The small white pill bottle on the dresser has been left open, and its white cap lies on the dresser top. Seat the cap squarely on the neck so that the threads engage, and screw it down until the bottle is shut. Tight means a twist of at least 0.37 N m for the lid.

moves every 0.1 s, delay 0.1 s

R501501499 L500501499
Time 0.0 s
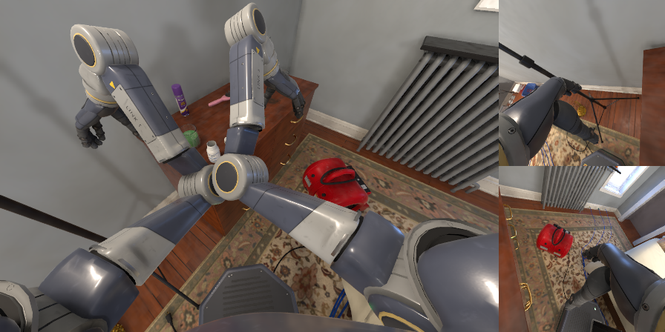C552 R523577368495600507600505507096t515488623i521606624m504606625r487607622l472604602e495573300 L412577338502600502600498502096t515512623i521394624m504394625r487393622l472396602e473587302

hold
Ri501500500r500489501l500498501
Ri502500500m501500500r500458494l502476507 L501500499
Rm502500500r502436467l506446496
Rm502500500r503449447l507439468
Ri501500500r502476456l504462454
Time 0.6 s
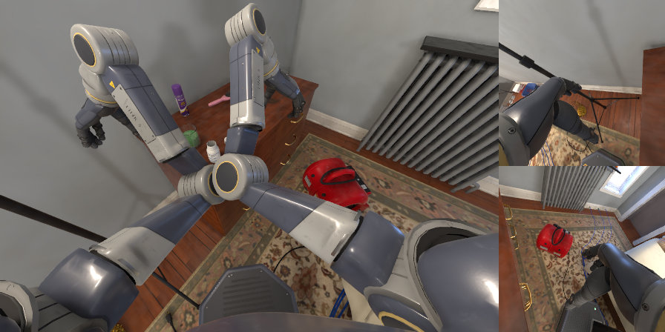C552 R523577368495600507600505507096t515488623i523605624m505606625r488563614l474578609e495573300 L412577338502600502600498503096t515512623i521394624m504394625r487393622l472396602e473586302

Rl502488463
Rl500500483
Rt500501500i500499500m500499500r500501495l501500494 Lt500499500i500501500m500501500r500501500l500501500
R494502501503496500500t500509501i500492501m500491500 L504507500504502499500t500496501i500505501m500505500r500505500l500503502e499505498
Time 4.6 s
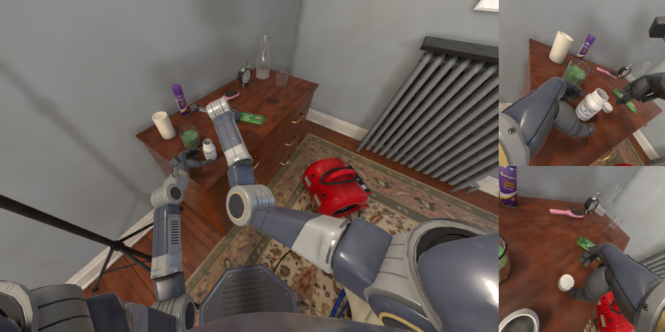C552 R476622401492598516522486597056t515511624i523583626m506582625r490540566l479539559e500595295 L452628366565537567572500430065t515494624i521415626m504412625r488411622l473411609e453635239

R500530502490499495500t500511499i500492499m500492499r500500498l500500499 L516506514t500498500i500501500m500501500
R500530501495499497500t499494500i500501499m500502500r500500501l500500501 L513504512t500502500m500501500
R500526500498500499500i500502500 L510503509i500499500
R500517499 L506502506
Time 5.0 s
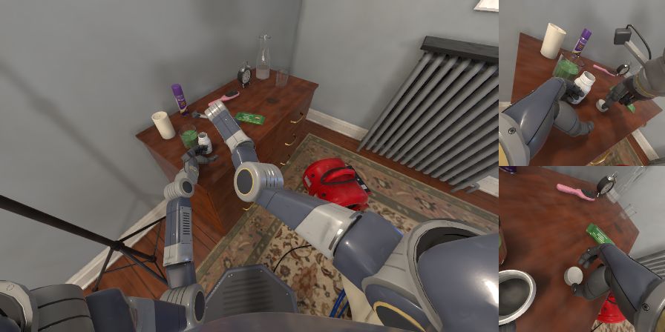C552 R475635402500600500521500598043t515519624i523578625m506577625r490540565l478539558e505586305 L459631372565537566572500430059t515489624i521416626m504414625r488414622l473412609e459633245

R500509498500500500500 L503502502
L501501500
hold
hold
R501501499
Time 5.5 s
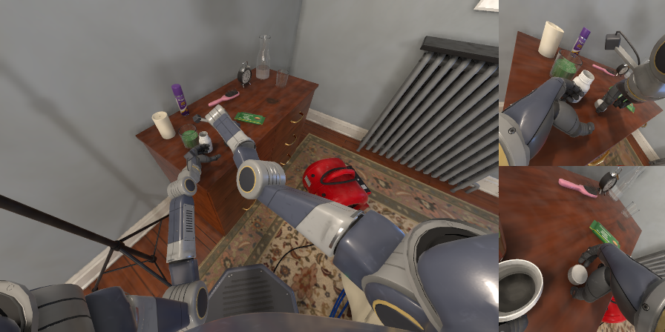C552 R475640402500600500521500598054t514512624i524582625m506581625r490540566l478539559e506585306 L460631374565537567572500430062t515491624i521415626m504415625r488414622l473412609e460633246

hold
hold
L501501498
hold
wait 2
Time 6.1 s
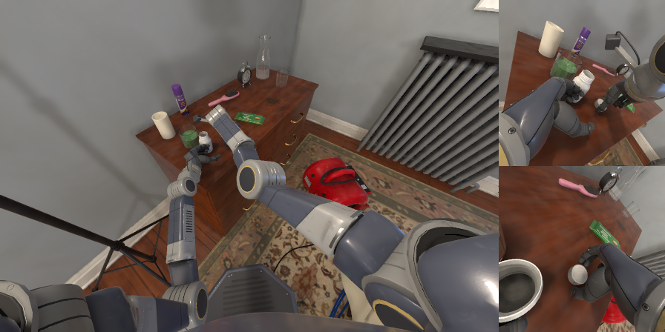C552 R475640402500600500521500598054t514512624i524582625m506581625r490540566l478539559e507585306 L460631374565537567572500430062t515491624i521415626m504415625r488414622l473412609e460633246

R501500499500496500500 L496498494500497501500
R500500499500491500500 L491495489500492501500
R500500499500489500500 L490494489500488500500
R501500499500490501500 L491494493500484500500e522495495
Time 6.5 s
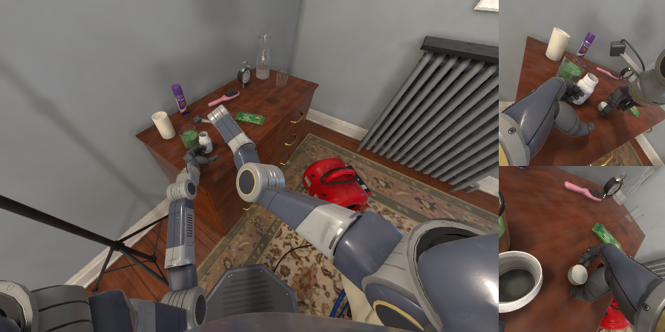C552 R475640402500600500514500599054t514512624i524582625m506581625r490540566l478539559e506587305 L458630372560538570576500435062t515491624i521415626m504415625r488414622l473412609e460633243

R501501499500490501500 L491495499501482500500e539489503
R501501499501489500500 L493497503500482500500
R501501499501489500500e496501497 L494500507500482500500
R500500499500490500500 L497502509500483500500
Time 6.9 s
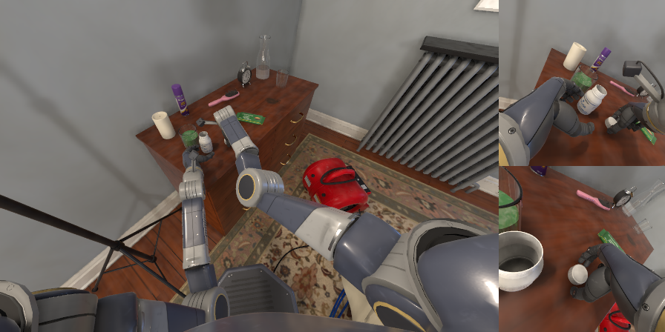C552 R475640402500600500496500600054t514512624i524582625m506581625r490540566l478539559e506590303 L452627372538537585591501459062t515491624i521415626m504415625r488414622l473412609e474629243

R500500499500493500500 L499502508500486500500e556457524
R501500500500495500500 L501502506499490500500
R500500499500496500500 L500502504499492500500e528467519
R500500499500496501500 L500502504500493500500e519473516
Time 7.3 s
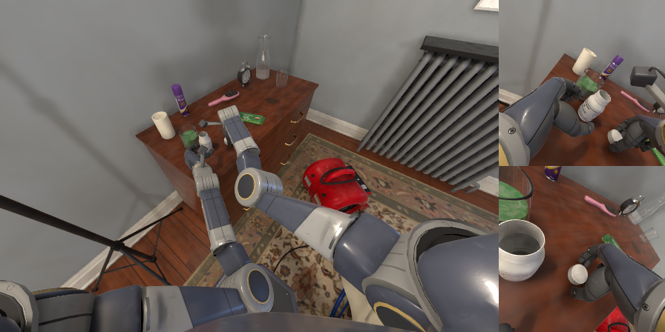C552 R475640402500600500486500599054t514512624i524582625m506581625r490540566l478539559e505590302 L451628376522538590597500476062t515491624i521415626m504415625r488414622l473412609e497612251

R500500498500495501500 L502502506500493500500e511482514
R500500499500493500500 L503502510499490500500e494504508
R500501499500492500500 L501501512500485500500e481518508
R500501499500491500500 L499502513501484501500
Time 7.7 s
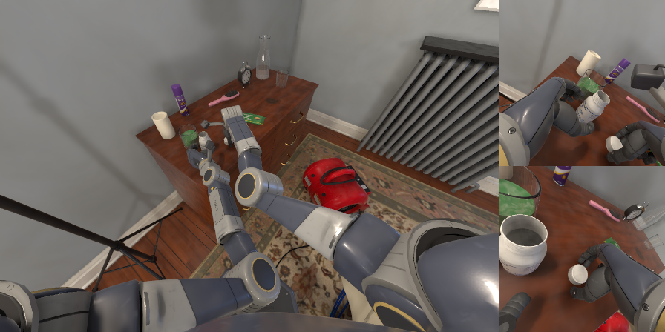C552 R475640402500600500477500597054t514512624i524582625m506581625r490540566l478539559e505590303 L451629380509539592600500490062t515491624i521415626m504415625r488414622l473412609e500608256

R500501499500490500500 L500502515501486501500
R500500500500490500500 L499501516501492500500
R500500499500491500500 L499501515
R500499499501494500500 L499501509
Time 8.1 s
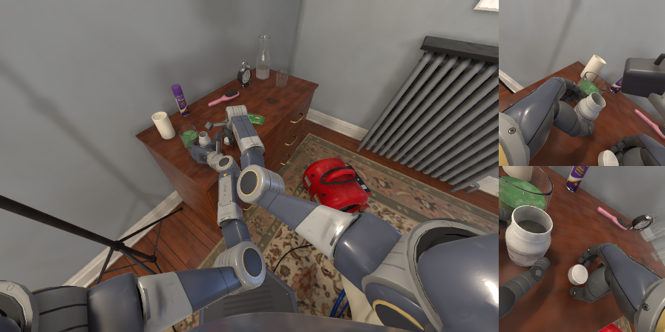C552 R475640402500600500463500593054t514512624i524582625m506581625r490540566l478539559e506590304 L450629386493537592600501507062t515491624i521415626m504415625r488414622l473412609e493611263

L500500503
hold
L501501499500500500500
R500501499
Rt501504500i500497500m500497500 Lt500496500i500503500m500503500r500503500l500502500
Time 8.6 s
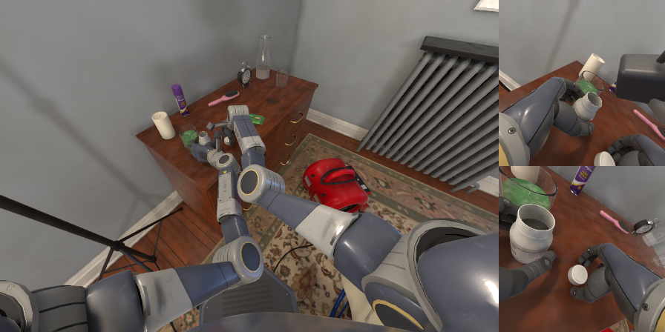C552 R475640402500600500459500591054t514512624i524582625m506581625r490540566l478539559e507590304 L450629388494537593600501507062t515491624i521415626m504415625r488414622l473412609e493611266

R500501498t501506500i500495500m500496500 Lt500494500i500505500m500505500r500505500l500504500
R499501498499501500500i500495500m500496500 Lm500505500r500505500
Rt500504500i500495500m500496500 L500500499500500499500t500495500i500505500m500505500r500505500l499503500
Rt500504500i500495500m500496500 Lt500496500i500505500m500505500r500505500l500503500
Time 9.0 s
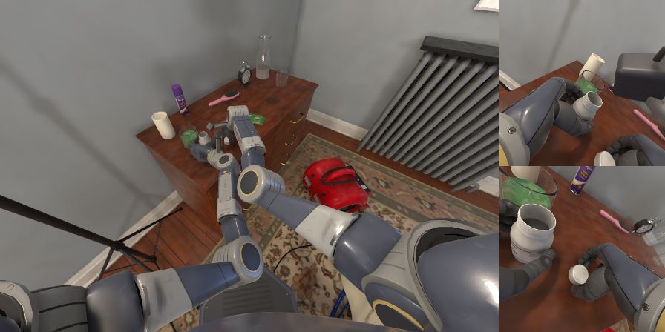C552 R475640402500600500460500592045t515517624i524577625m506577625r490540566l478539559e507590304 L450630388494537592600501507053t515487624i521419626m504419625r488418622l473416610e493611266

Ri500495500m500496500 L500500499500500500500t500496500i500505500m500505500r500505500l500503500
Rt500503500i500495500m500496500 Lt500501500i500502500m500500499r500505500l500503500
Rt499500500i500499500m501500500 Lt501489499i500505499m500502499r500505500l500506500
Rt501512498i499495499m500496499r500500499l501500499 Lt502476496i500511498m500505499
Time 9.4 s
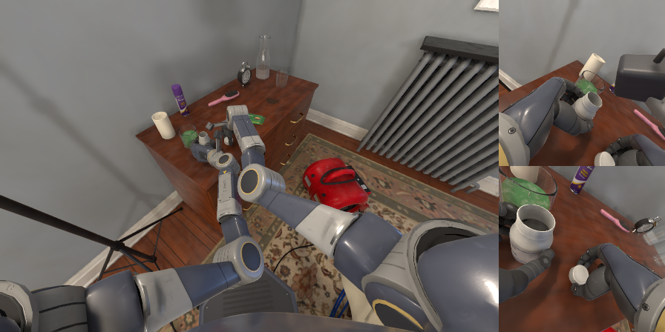C552 R475640402500600499460501592039t515519624i524573626m506573625r490540566l478539559e507589304 L450629388494538592600500507049t515486624i521423626m504422626r488424622l473420610e493610266

Rt502524494i499489497m500491497r500500497l501500497 Lt503466491i500516496m500509498r500504499
Rt503533490i498484496m499485495 Lm500509498r500505499
Rr500500497 Lt502467491i499519496m500511498l500503500
R500500498t503532490i498482496m500484495r500500497l501500498 Lt501468491
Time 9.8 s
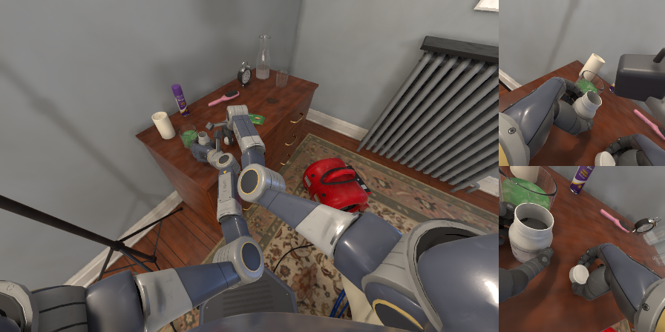C552 R475640402500600499460501592036t515522624i524572625m506573625r490540564l479539557e507589304 L450629388494538592600500507045t516483624i521423625m504422625r487425622l473425610e493610266

Rm500484495l501501498
Rr500500497l500500498
Ri498483495r500501497l500500498
R500500499
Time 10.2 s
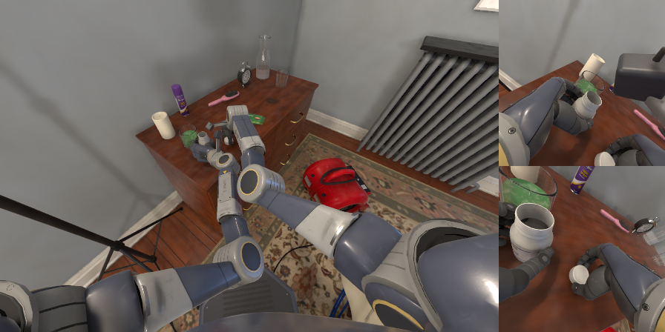C552 R475640402500600499460501592035t515521624i524571626m506572625r490540560l479540554e507590304 L450629388494538592600500507045t516483624i521423625m503423625r487426622l473427610e493610266

R500494499500499500500r500501497l500501498 L502498497500501500500
R500480499500497501500 L506492493500503500500
R500465498501493501500 L511489486499505501500e515493486
R500455497501487500500t504533489r500501499l500501499 L518491477499508501500e518494476
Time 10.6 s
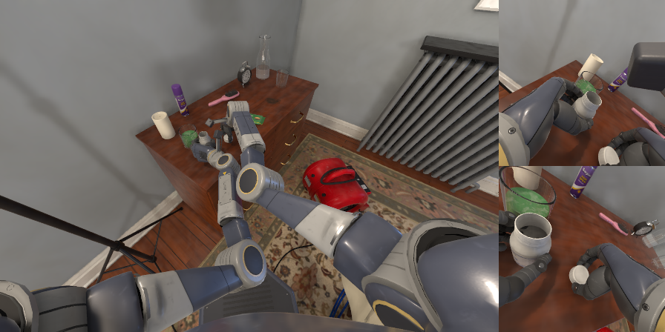C552 R475634402499600499457500590035t515521624i524571625m506572625r490541557l478541552e506588304 L452627386497538592600500504045t516483624i520423625m503423625r487426622l473427610e494610264

R499451494500482500500 L523495473499509501500e516497469
R498451489500481500500 L524500473499509501500t500468490r501505499e511499469
R494459478500481500500r499501499 L520505477499508501500e507500474
R488472464500481500500 L514508484499506501500e503501482
